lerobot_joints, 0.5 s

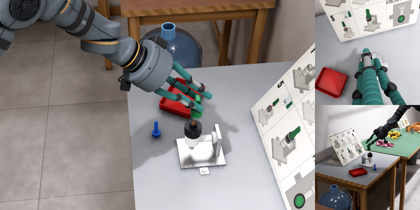R joints 57 -97 44 100 -105 32 90, 658 116 200, 73 0 -69, 34 -87 36, 25. Torso joints 835. Camera 485 -597 936, 7 69 -72, 99 -11 -1
{"j1.pos": 56.8, "j2.pos": -96.6, "j3.pos": 44.3, "j4.pos": 100.4, "j5.pos": -105.0, "j6.pos": 32.4, "j7.pos": 89.9, "grip.pos": 20, "t1.pos": 834.7}

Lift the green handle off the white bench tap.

{"j1.pos": 28.2, "j2.pos": -71.0, "j3.pos": 52.8, "j4.pos": 83.5, "j5.pos": -86.3, "j6.pos": 41.9, "j7.pos": 72.2, "grip.pos": 13, "t1.pos": 834.6}
